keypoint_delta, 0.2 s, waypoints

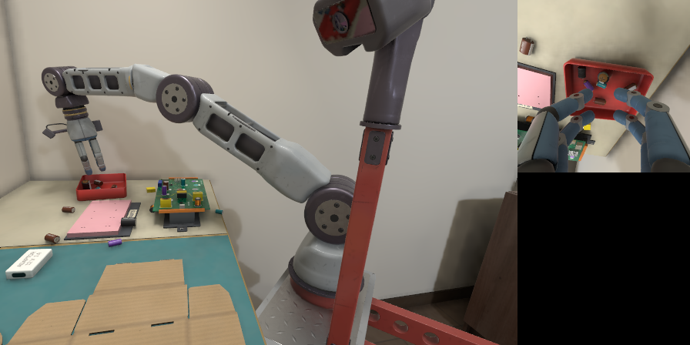R -486 245 822, 18 98 12, -58 1 82, 30, tips 19 -23 147, 18 23 147, -18 22 146, -18 -22 146. Base. Camera 1129, 2 26 96, 100 -8 0

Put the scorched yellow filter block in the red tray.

R531495481503498503511498497t500501500i500500500m500500501r500500500 B500500500
